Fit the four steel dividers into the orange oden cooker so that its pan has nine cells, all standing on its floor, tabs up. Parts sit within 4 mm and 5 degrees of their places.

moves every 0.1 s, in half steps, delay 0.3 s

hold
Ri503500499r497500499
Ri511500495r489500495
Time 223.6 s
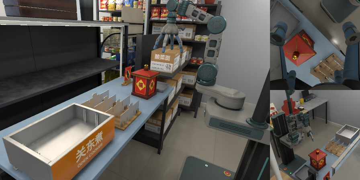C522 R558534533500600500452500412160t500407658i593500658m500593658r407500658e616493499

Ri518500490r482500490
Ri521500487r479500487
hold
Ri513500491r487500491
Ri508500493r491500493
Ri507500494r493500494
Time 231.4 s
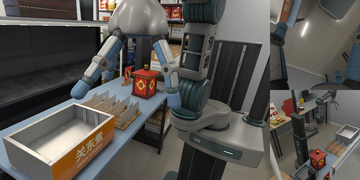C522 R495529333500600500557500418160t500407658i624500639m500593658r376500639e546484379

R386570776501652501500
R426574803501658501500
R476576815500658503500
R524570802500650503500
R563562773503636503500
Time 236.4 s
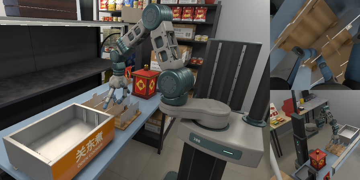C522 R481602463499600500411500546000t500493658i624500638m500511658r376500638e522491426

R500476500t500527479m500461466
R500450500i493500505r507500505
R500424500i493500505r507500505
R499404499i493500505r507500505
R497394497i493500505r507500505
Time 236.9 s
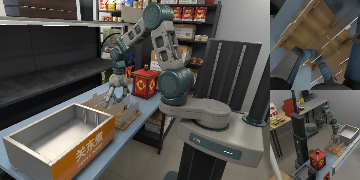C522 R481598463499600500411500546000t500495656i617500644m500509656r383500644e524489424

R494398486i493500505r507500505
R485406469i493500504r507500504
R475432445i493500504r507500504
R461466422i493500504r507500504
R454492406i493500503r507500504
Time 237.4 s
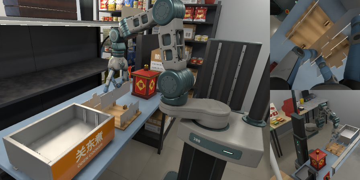C522 R479573460499600500411499546000t500495656i607500651m500509656r393500651e532485415

R454498401
R455498402
R455498402500498500500
R455500402
R454500401
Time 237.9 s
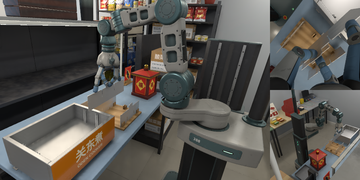C522 R468568437500600500411500546000t500495656i598500655m500509656r401500656e531485404

R455498402
R454498403
R454498403
R454498401
R455498405
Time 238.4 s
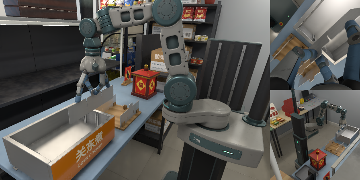C522 R457569411500600500411500546000t500495656i598500655m500509656r402500656e525487395

R458500410
R467504427
R478506448
R487504473
R494500489
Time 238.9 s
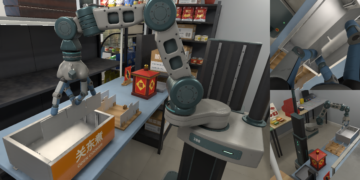C522 R445570386500600500411500546000t500495656i598500655m500509656r402500656e517491386

Rt500525481i499500501m500461466
hold
hold
hold
hold
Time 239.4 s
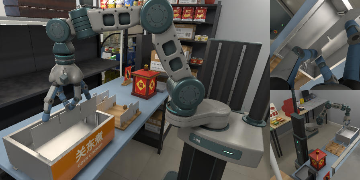C522 R444570383500600500411500545000t500495656i597500656m500509656r402500656e515492385

R500498503
hold
R501498501
hold
hold
hold
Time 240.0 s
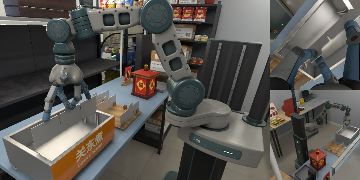C522 R444570384500600500411500545000t500495656i597500656m500509656r402500656e515492385

R501504501501500501500
R503510500503502503500
R503516500
R501520499
R500524500
R500526500
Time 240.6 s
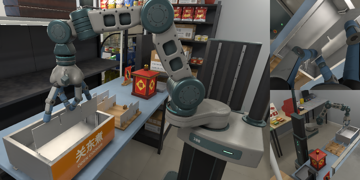C522 R444572384498600501411498546000t500495656i597500656m500509656r402500656e516491384

R501532501
R501538501
R500542500
R500542500
R501540499
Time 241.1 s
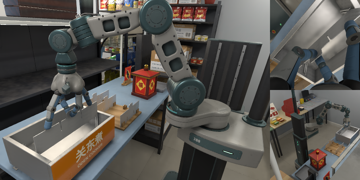C522 R444580384498600501411498546000t500495656i597500656m500509656r402500656e514493384

R501536499
R500530500
R501524501
Rt500525482m500461465
hold
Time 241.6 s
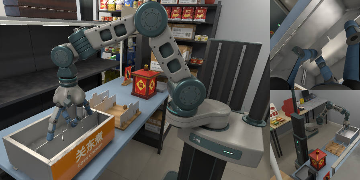C522 R444591384499600501411498546000t500495656i597500656m500509656r402500656e510495384

hold
R500502500t500519487m500468475
R500500500t500507496m500488493
Rt500499500m500501500
Rt500497500m500503500
Rt500495500m500505500
R500496500t500488500i513500493m500509500r487500493
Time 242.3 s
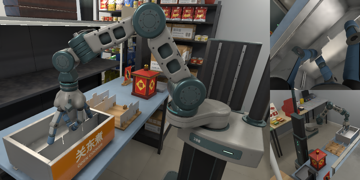C522 R444593384498600501411498546000t500494656i597500656m500510657r402500656e510495384

R500482500i514500492r482500489
R500468506t500493501i522500486m500504501r482500488
R501456531i516500488
R500452561i512500490r494500495
R499464588r494500495
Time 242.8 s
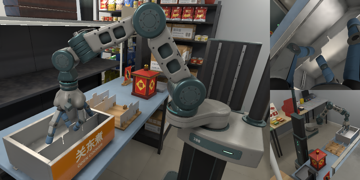C522 R444591384498600501411498546018t500482657i608500650m500519657r389500649e511494384

R499482602499500499500i504500497r495500495
R498496609r495500495
R498502612
R500504610
R500504610
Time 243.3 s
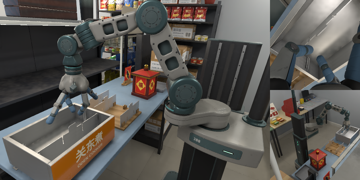C522 R444582403499600501411498546018t500481657i623500639m500519658r379500641e512493395

R500506610
R500504610
R501504609500500500500
R500504610
R500506610
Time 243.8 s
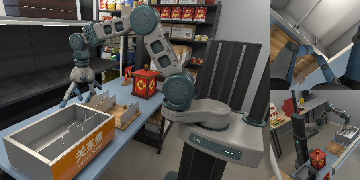C522 R444584432499600500411499546018t500481657i624500638m500519658r376500638e508496410

R498506609501500499500
R500510608
R500516608500500500500
R501526600
R501532586
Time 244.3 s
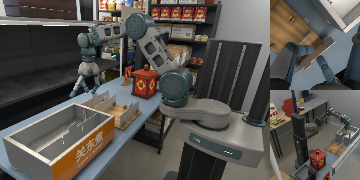C522 R443585461500600500411500546018t500481657i624500638m500519658r376500638e504503428

R498536557
R498532528
R499520510
hold
hold
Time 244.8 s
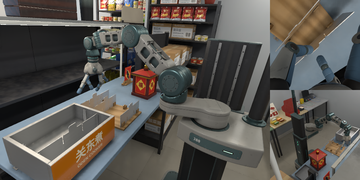C522 R443593482500600500411500546018t500481657i624500638m500519658r376500638e500512442

hold
hold
hold
hold
R500498497
hold
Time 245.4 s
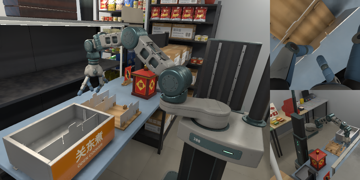C522 R443594483500600500411500546018t500481657i624500638m500519658r376500638e500512442

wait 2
R500518500t500505500m500494500
R499534499499500499500
R499542499t500505500m500494500
R500536500t500505500m500494500
R501522499t500505500m500494500
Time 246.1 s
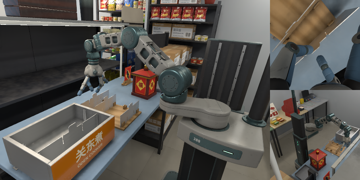C522 R443597483500600500411500546011t500485658i624500638m500515658r376500638e500514442

Rt500505500m500494500
Rt500505500m500495500
Rt500510494i499500501m500484490r501500501
Rt500520486i496500504m500469476r504500504
Rt500527478i493500506m500459461r507500506
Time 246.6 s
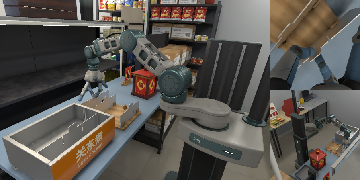C522 R443602483500600500411501546000t500490658i624500638m500509659r376500638e499515443

Ri493500506m500460464r507500506
R500494500t500527480i493500506r507500506
R500482500i493500505r507500505
R500464500i493500505r507500505
R501436501i494500504r506500504
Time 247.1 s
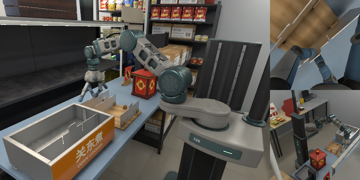C522 R443603483500600500411501546000t500493656i618500644m500506657r383500644e499515443

R501410499i493500505r507500504
R501394493
R498392484i495500503r506500504
R495402465i501500499r506500503
R490418441
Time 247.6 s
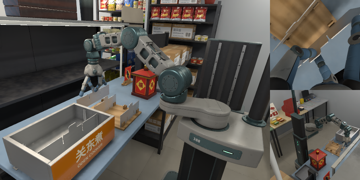C522 R443588482500600500411500546000t500493656i608500651m500506657r392500651e501510441

R485450414i499500500r502500501
R481478399i497500502r503500501
R481496393i495500503r504500502
R482498391
R483498393
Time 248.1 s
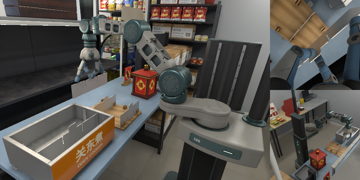C522 R440568468500600500411500546000t500493656i606500652m500506657r399500654e503503430

R482498391
R482498391
R481498393
R481498393
R481498393
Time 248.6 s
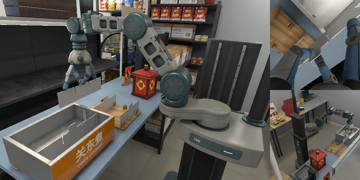C522 R436568440500600500411500546000t500493656i602500654m500506657r403500656e503499414

R482496391
R482496391
R482498397
R484502407
R489506431
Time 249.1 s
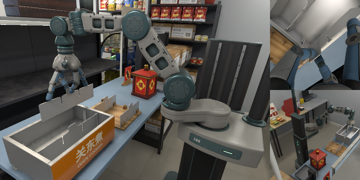C522 R431568411500600500411500546000t500493656i602500654m500506657r403500656e502499400

R492506456
R497502480
hold
hold
R501498501
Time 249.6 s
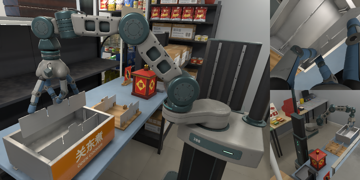C522 R427570393500600500411500546000t500493656i602500654m500506657r403500656e499502392

hold
R500502500501500501500t500526481m500460463
R499510499504500504500
R499516499504500504500
R500520500
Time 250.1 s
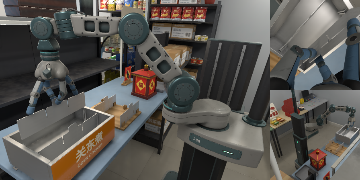C522 R427570392500600500411500546000t500493656i602500654m500506657r403500656e500502392

R501522501501500501500
R501526501
R501530499
R500536500
R500540500
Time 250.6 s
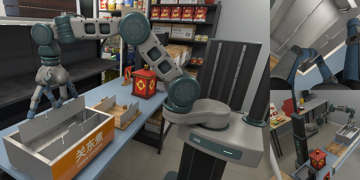C522 R427576393498600502411497546000t500493656i602500654m500506657r403500656e500501390

R500540500
R501540501
R501540501
R501534499
R500528497
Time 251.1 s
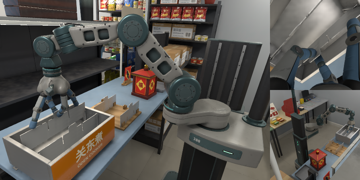C522 R427586392498600502411497546000t500493656i602500654m500506657r403500656e498503390

R500516500
R501506501
hold
hold
R500502500
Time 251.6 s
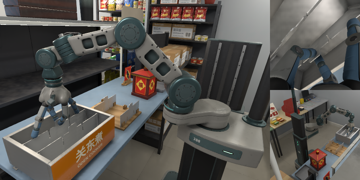C522 R427593392498600502411497546000t500493656i602500654m500506657r403500656e497505390

R500504500t500520487m500468474
R500502500t500507496m500488493
Rt500499500m500501500
Rt500497500m500503500
Rt500495500m500505500
R500500500t500490500i511500493m500511499r487500493
R500496500t500490501i512500492m500510500r486500492
R500482500t500495501i515500490m500507500r477500484
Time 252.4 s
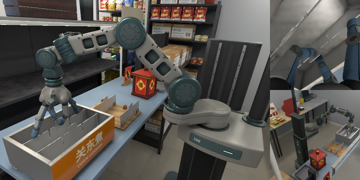C522 R427594393498600502411497546002t500489656i602500654m500510657r403500656e497505390

R503468506i512500491m500502501r483500487
R513454527i510500492
R525452555i507500494r494500495
R534464580499500499500
R542484595
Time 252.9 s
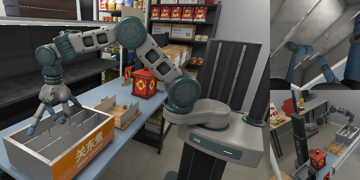C522 R428589393498600502411497546019t500481657i618500643m500519658r381500642e499502391

R543498599r499500499
R545502601e525480555
R545502601
R543502602499500499500
R545504601
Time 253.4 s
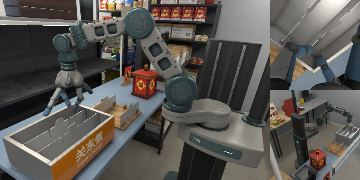C522 R437583416498600501411498546018t500481657i623500639m500519658r376500638e507496403

R545504601
R545504601
R543506599500500497500
R543510599
R543516599
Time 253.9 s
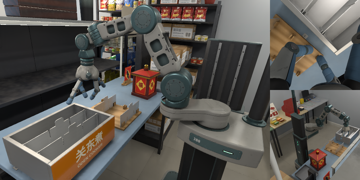C522 R449584442499600501411498546018t500481657i623500639m500519658r376500638e512494416

R542524592
R536532578
R522536552
R512532528500502500500
R503520508
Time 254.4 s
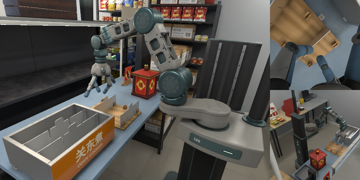C522 R460588468500600500411500545018t500481657i623500639m500519658r376500638e514495430

R501508501500500500500
hold
hold
hold
R499516499t500505500m500494499
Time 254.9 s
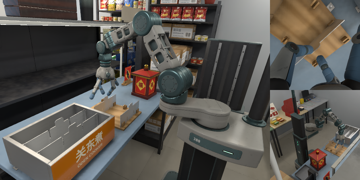C522 R462594473500600500411500546018t500481657i623500639m500518658r376500638e513497433

R499532499
R500540500t500505500m500494500
R501534499t500505500m500495500
R501522499t500505500m500495500
Rt500505500m500495500
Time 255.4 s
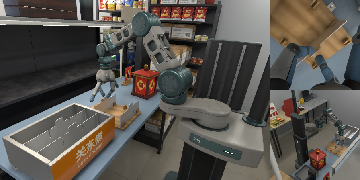C522 R462599473500600500411500546008t500486657i624500639m500513657r376500638e511499434

Rt500505500m500495500
Rt500506497m500491495r501500501
Rt500516489i497500502m500475482r503500503
Rt500525480i494500505m500463467r505500505
Rt500526479i493500506m500461465r507500506
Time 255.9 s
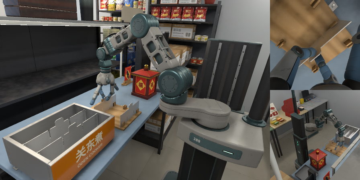C522 R462602473500600500411500546000t500491658i624500639m500509658r376500638e510500435

R500494500t500526480i493500505r507500505
R500480500t500526481i493500505r507500505
R500460500i493500505r507500505
R500432500500498500500i493500505r507500505
R500406500500494500500i493500505r507500505
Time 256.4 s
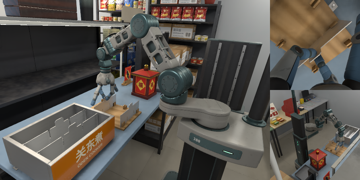C522 R462601473500600500411500546000t500493656i615500646m500507656r385500645e511499434

R498392496500484500500i493500504r507500504
R497390489500472500500i493500504r507500504
R491402469500464497500i494500503r508500504
R482416449500462497500i494500503r508500504
R476436430500460500500
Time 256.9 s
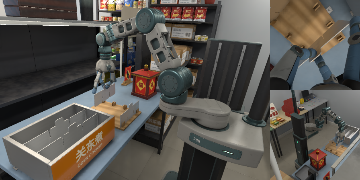C522 R461578472499600500407499536000t500493656i605500652m500507656r395500652e517493430

R473450419500460500500i496500502
R471466412499462499500
R467478407499462499500
R468488406500460500500
R468492406500460500500
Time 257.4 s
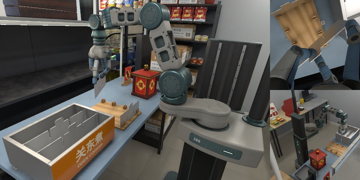C522 R456562454500600500400500501000t500493656i598500655m500507656r402500655e519490420

R468496403500462500500
R467498405500462500500
R467498405499462501500
R468498406499462501500
R468498406499462499500
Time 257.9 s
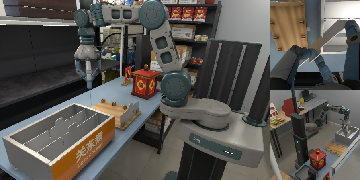C522 R447561429500600501406501466000t500493656i598500656m500507656r402500656e516490409

R468498406500460500500
R467500405499460501500
R470500404499462501500
R470500404500462500500
R468504406500462500500
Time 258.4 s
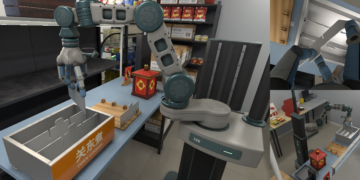C522 R439561404500600500424500435000t500493656i598500656m500507656r402500656e511492400

R468520412500464500500
R473534424499468501500
R483540448499478501500
R492536476499488501500
R498522496
